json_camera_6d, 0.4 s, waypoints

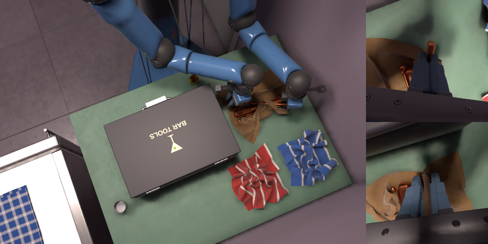R 188 -82 1335, -18 32 93, -32 -91 25, 16. L 424 -68 1325, 20 28 94, -11 96 -26, 5. Base. Camera 1339, 0 -22 -97
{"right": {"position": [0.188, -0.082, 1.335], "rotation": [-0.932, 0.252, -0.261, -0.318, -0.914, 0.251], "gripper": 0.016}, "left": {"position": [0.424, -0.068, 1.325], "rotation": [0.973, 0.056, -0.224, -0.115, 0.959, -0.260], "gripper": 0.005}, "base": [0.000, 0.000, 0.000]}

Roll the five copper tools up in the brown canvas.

{"right": {"position": [0.229, -0.085, 1.315], "rotation": [-0.981, 0.193, -0.030, -0.194, -0.943, 0.272], "gripper": 0.016}, "left": {"position": [0.422, -0.067, 1.327], "rotation": [0.978, 0.061, -0.200, -0.113, 0.958, -0.263], "gripper": 0.000}, "base": [0.000, 0.000, 0.000]}
